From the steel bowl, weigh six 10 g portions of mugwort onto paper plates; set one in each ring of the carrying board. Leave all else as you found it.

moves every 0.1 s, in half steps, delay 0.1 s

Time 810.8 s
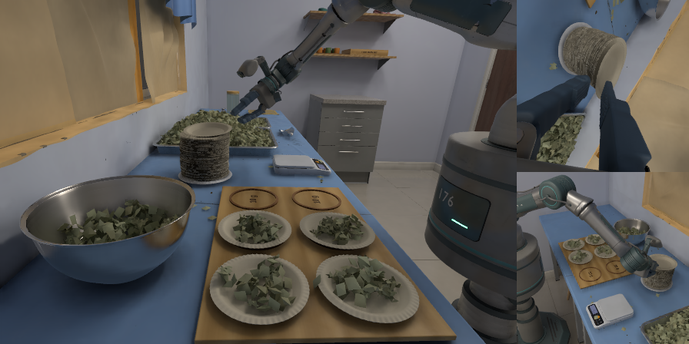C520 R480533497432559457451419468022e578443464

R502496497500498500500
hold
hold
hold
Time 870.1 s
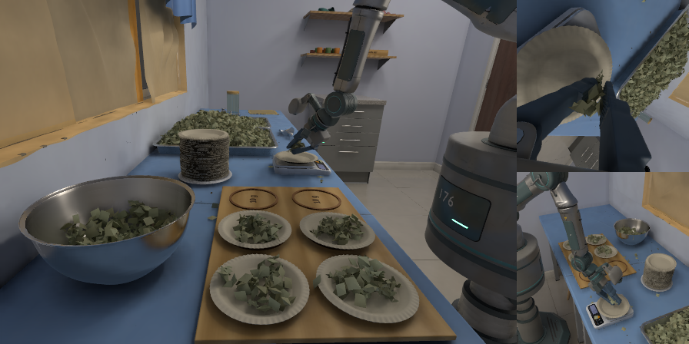C520 R530563511452572551452430553015e582427455

R492488509469500472519
R482486519470500473500
R481492521472500474510
R488498513481500482500
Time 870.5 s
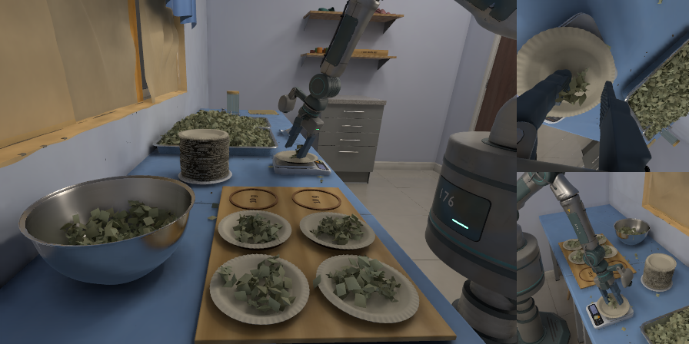C520 R528562513468588535440452565050e584424454

hold
hold
hold
hold
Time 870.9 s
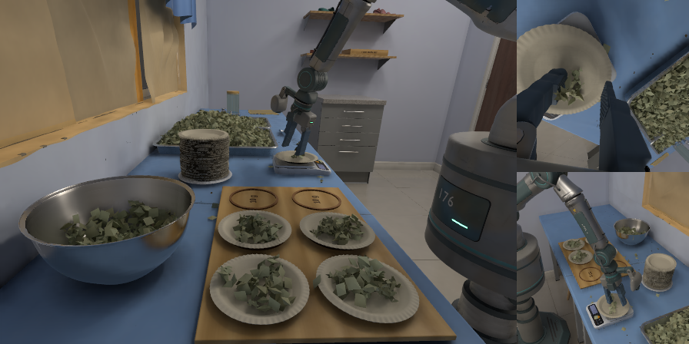C520 R526562515475593527437463568056e583427455

hold
hold
hold
R503496497
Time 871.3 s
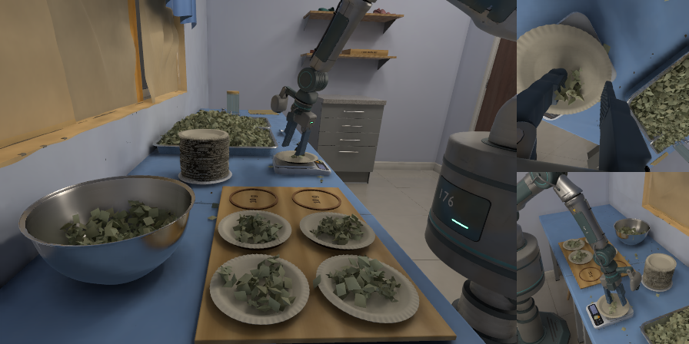C520 R526562515475593527437463568056e583427455

hold
hold
R503498497
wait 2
R506466487500498500500
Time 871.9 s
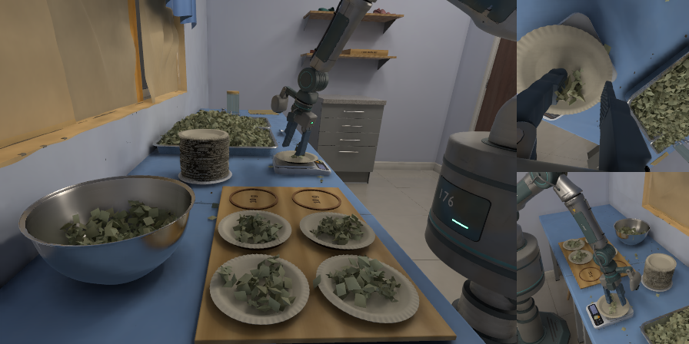C520 R527562514475593527437463568056e583427455

R513440471500498500506
R526444442500496500500
R539480416499494499511
R548504405497494497500
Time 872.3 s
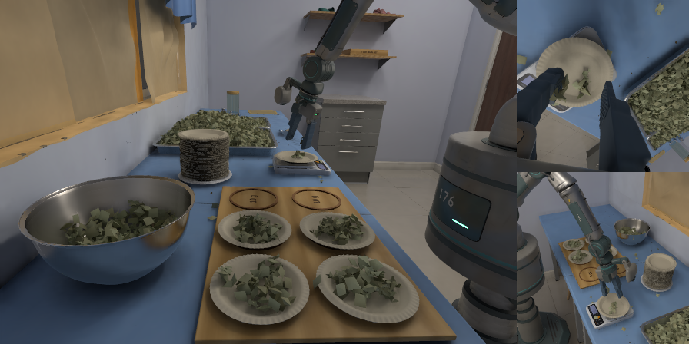C520 R530554507474593527436463567067e586419450

R549506403497494497505
R551506405497494497500
R550504411497494497500
R533502442
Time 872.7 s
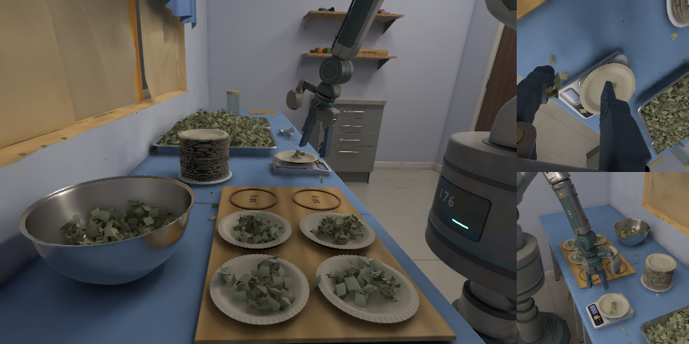C520 R540556488474594524432465565072e588412443

R515498475499498499500
R502498496
hold
hold
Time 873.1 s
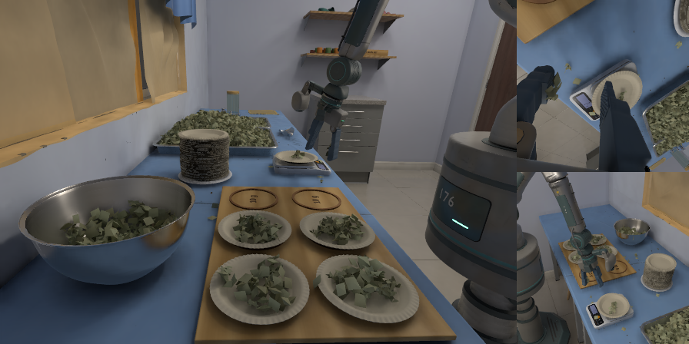C520 R543556483475594523431466564072e589410441

hold
R499498501500500500478
R496498504500500500460
R491498508500500500460
R488498514500500500463
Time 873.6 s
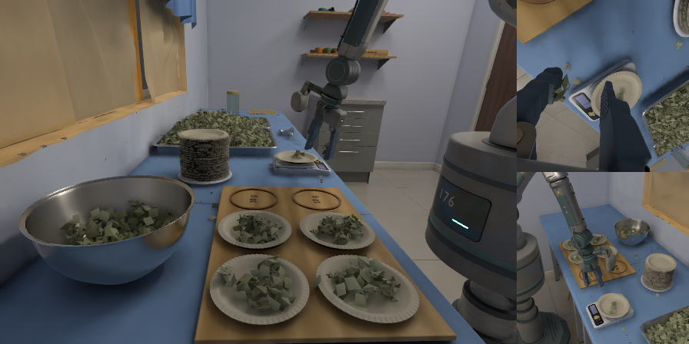C520 R542556483475594523431466564051e589410441

R482498533503502503500
R476500553507504507500
R474500563510506510500
R475502566510506510500
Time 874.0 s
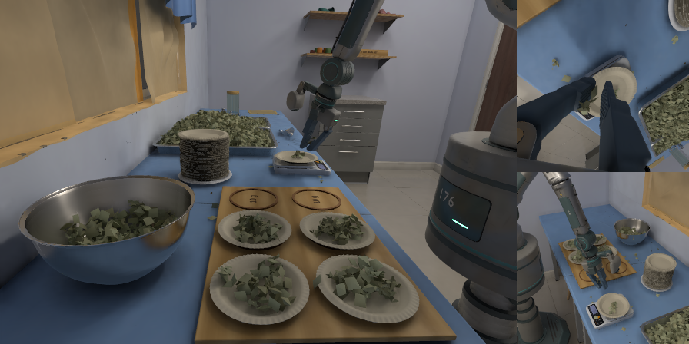C520 R538557490474593525432464564014e588412443

R475500566510506510500
R479504564509506508500
R486518548507504507500
R492532531503502503516
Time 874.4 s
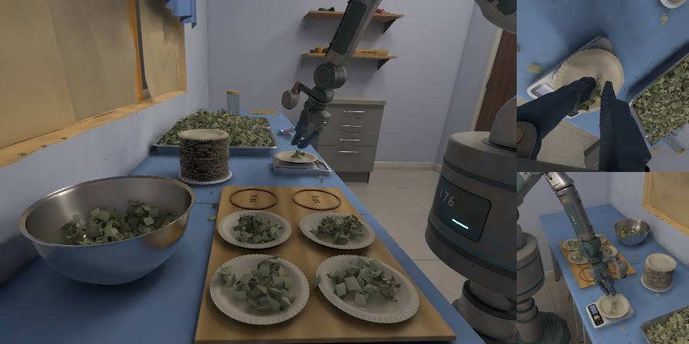C520 R532558503469590532438456565014e586418449

R492526520493500493500
R485508519482500484540
R478496523477500478537
R473498529475500477535
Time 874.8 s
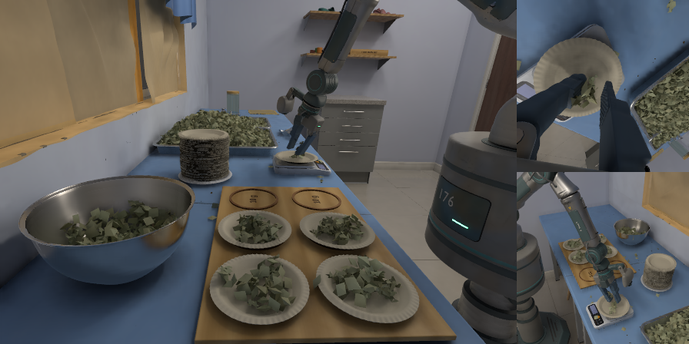C520 R530563509473592528436461567041e584424453

R471508531478500479500
R474514528481500482500
R485512516
R496502504497500497500
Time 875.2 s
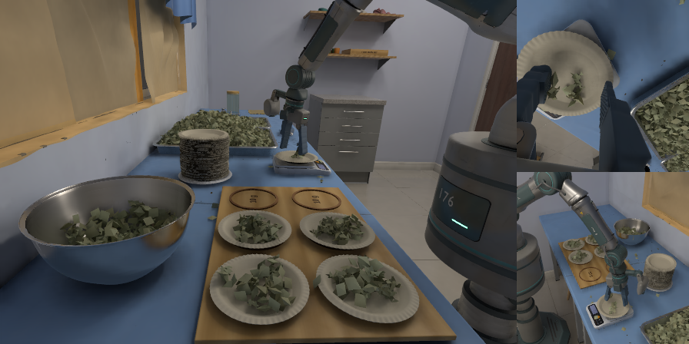C520 R524564515488598513432482571076e579434458

R503496497
hold
hold
hold
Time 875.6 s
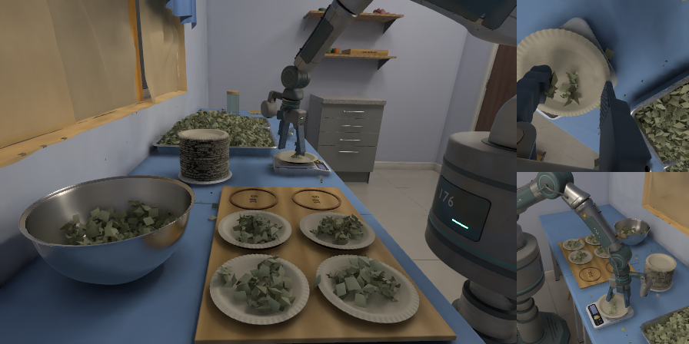C520 R523565516489599511432484572076e578435458

hold
R488476513
R479460522
R507482493
R540516458
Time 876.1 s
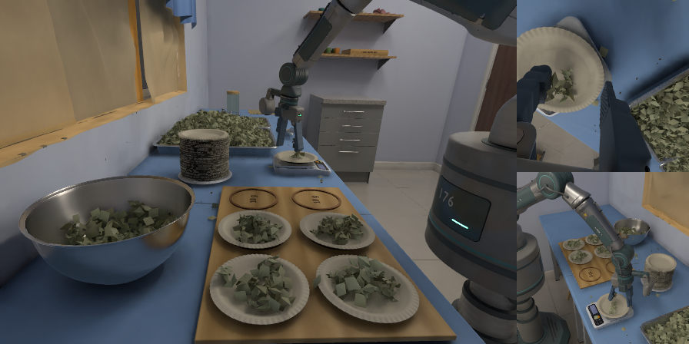C520 R521561518489599512432484572076e578436459

R518506481
R475476526
R488490513
R530522468
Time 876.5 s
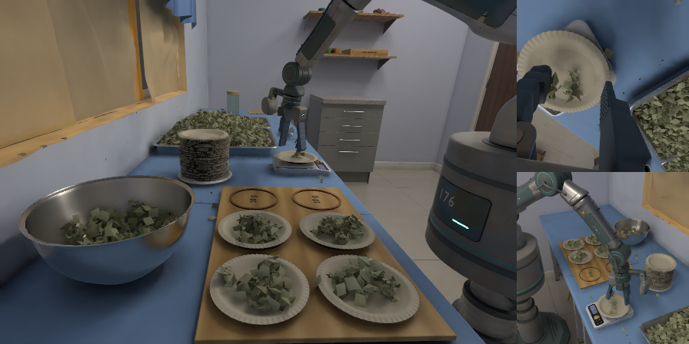C520 R522561516489599512432484572076e579434458

R530524468
R497506503
R481498520
hold
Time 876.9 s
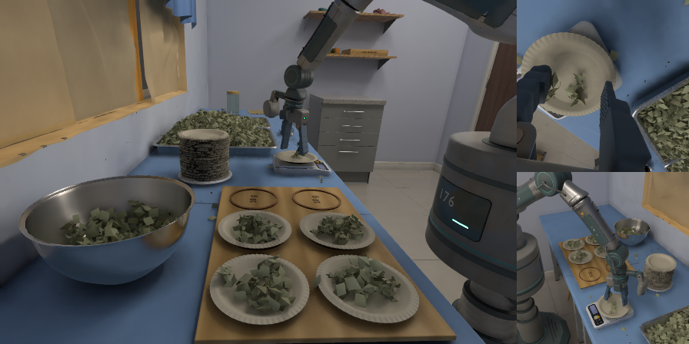C520 R525564514489599512432484572076e579434458

hold
hold
hold
hold
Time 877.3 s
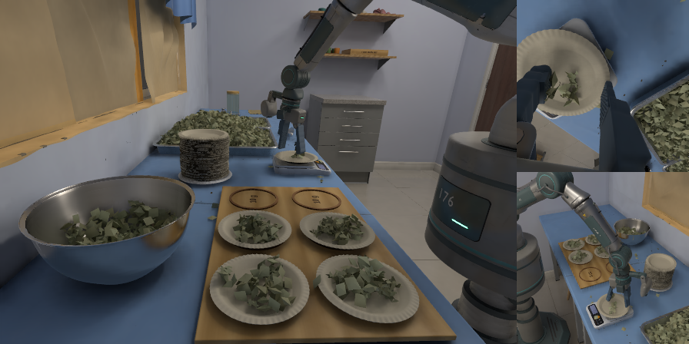C520 R523565515489599512432484572076e578435458

hold
R510478493500500500485
R518462481500500500481
R533466457500498500500
R542488432499496499479
R549502419
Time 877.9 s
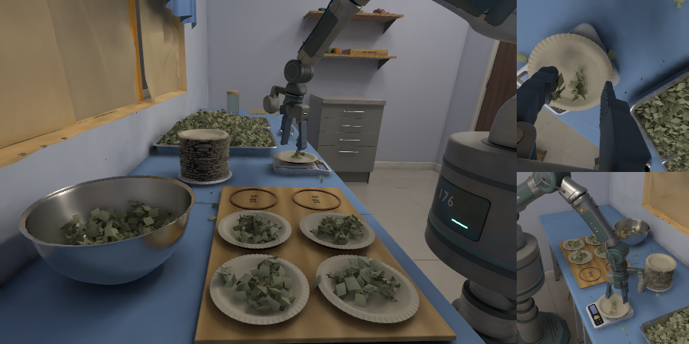C520 R526560512489599512432484571058e581429456

R549504420497496497497
R553504420
R554504422497496497496
R555504422497496497500
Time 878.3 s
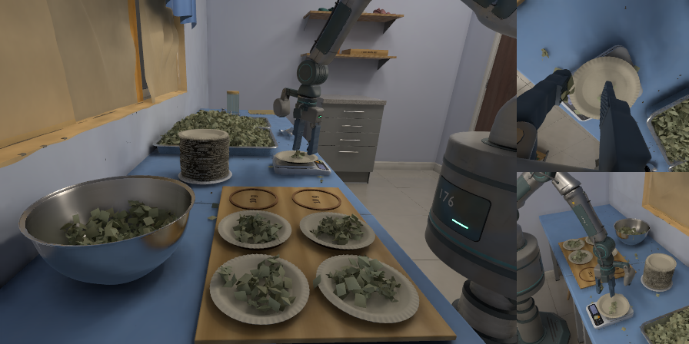C520 R536561496490599510430486570051e583421450

R554506424
R549520433499496499500
R539536445
R525554468
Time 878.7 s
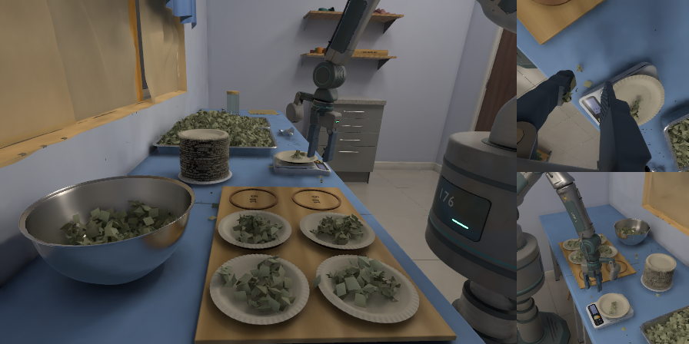C520 R546563482491599509428487568047e585416445

R513558485497500500500
R506540495
hold
hold
